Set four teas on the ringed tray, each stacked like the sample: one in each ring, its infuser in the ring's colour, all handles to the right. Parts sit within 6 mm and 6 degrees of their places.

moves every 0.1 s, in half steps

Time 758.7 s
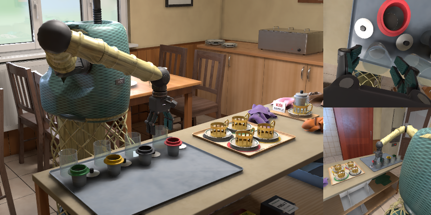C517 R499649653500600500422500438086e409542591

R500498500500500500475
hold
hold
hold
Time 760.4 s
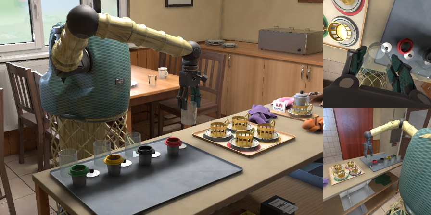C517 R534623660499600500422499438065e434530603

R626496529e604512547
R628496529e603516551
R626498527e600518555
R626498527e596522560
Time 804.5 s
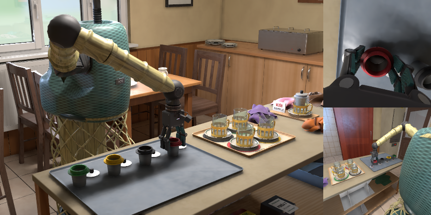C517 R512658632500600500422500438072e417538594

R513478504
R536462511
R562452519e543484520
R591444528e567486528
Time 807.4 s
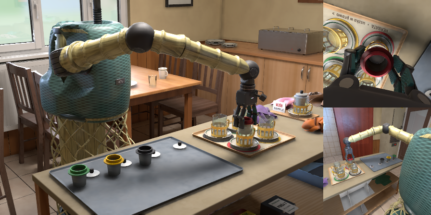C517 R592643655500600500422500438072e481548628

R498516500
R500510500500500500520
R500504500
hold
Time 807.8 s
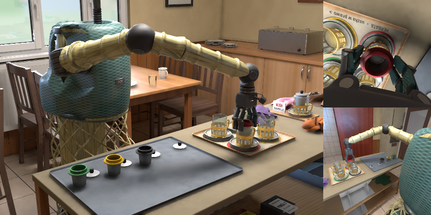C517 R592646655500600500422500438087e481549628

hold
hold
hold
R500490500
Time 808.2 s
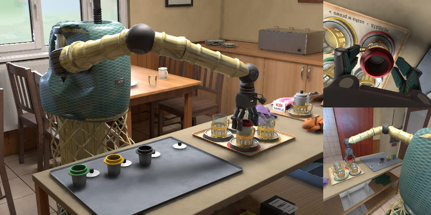C517 R591646655500600500422500438092e481549628

R500476500
R498456500
R490446498e483470495
R463454485e462468474
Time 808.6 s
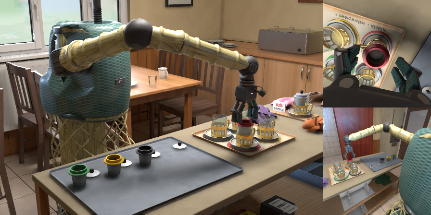C517 R590637654500600500422500438092e479544628

R431474470e438466455
R402490456e418466440
R383500451e403468432
R377506448e397472433
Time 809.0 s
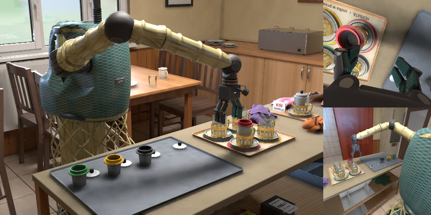C517 R568635645501600500422500438092e462537616

R375510448e393478438
R377512448e392484442
R375514448e389488446
R374512447e387492451
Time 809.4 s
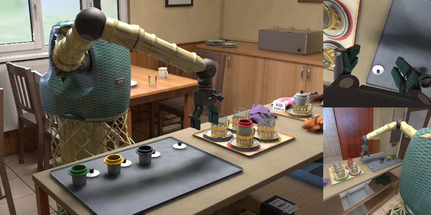C517 R541638634501600500422501438092e438532604

R375514448e386496457
R374514447e383500461
R377514448e379506464
R377514448e376510469
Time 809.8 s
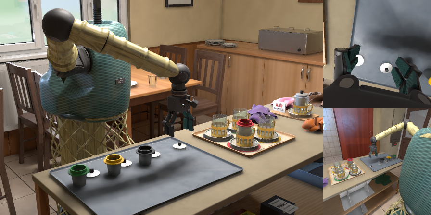C517 R515641623501600500422501438092e412532595

R377516448e375514475
R381518450e376520481
R390520454e382526486
R412522465
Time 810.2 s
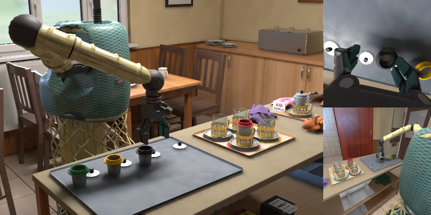C517 R490645613501600500422501438092e385537591

R437520475
R466516487
R485512494
R496506499
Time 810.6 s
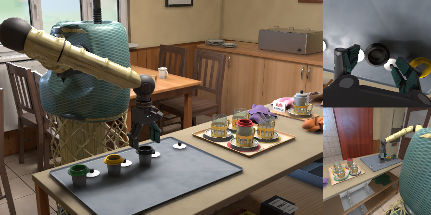C517 R484648610500600500422500438092e376540590

hold
hold
hold
R500512500
R502524500
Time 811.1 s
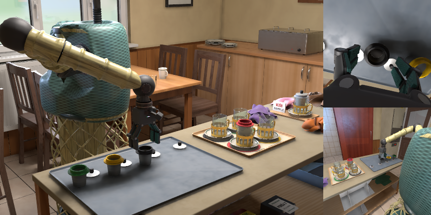C517 R483649610500600500422500438092e377540590

R502530500e507516493
R500530500
R500524500
R500518500
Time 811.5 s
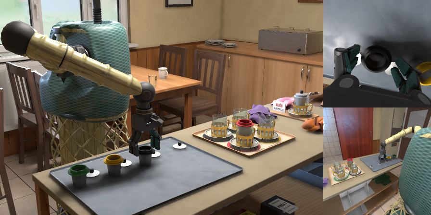C517 R484654610500600500422500438092e379543589

R500512500
R500506500
R500502502
R500500502500500500476
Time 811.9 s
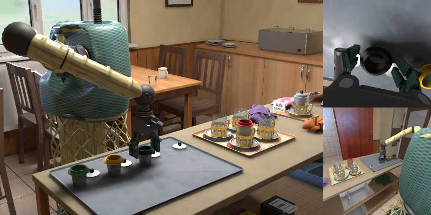C517 R484657610500600500422500438092e379543589

hold
hold
hold
hold
hold
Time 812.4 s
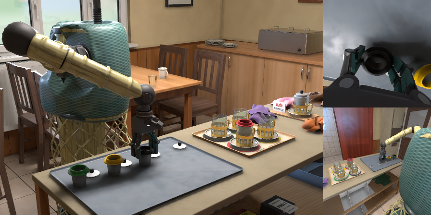C517 R484657610500600500422500438072e379543589

R502488502
R507474505
R521454519e509478507
R538440535e528470510
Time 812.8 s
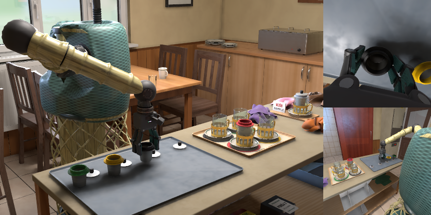C517 R485652611500600500422500438072e380541590

R563436555e561460513
R584442574e590456519
R596456586e611458523
R599466590e615466527
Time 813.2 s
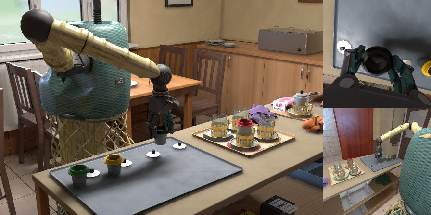C517 R502640626499600500422499438072e398531593

R599474590e616472531
R599478588e617478537
R599480590e614482541
R601478590e610486546
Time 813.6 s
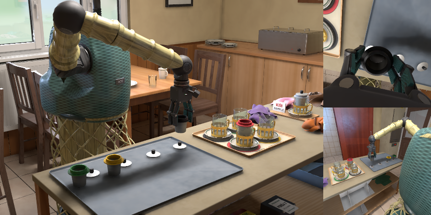C517 R523634645499600500422499438072e424526601

R601478590500500498500e609490550
R601478590e606492555
R601480590e602496559
R599480588e599500562
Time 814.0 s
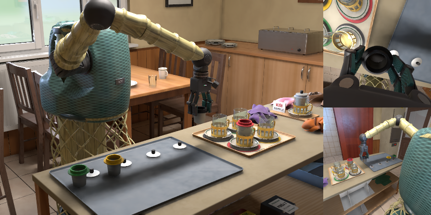C517 R545630664499600500422499438072e448524613

R596482584e593504563
R591488579e586508562
R573496564e566512550
R551502545e546510537
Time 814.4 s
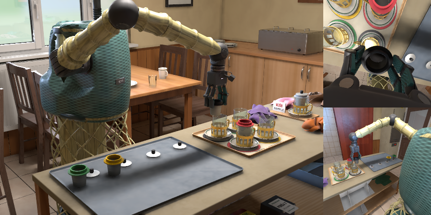C517 R564627681499600500422499438072e467526626

R530506524e527510520
R514506510
hold
hold
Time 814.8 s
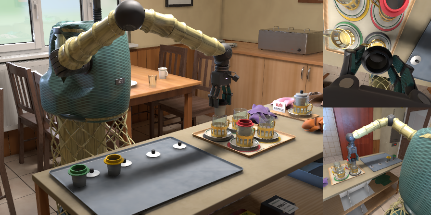C517 R568628685500600500422500438072e471527630

hold
R502510502
R505524503
R502540502
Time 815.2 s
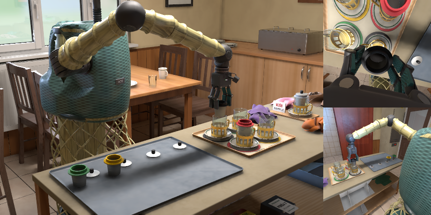C517 R569631685500600500422500438072e472528630

R500548500e512524496
R500548500e511528494
R500542500e512522498
R500532502e508514499
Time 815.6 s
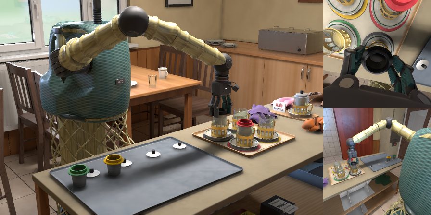C517 R569641685500600500422500438072e474533629

R498524502
R500516500
R500510500500500500520
hold
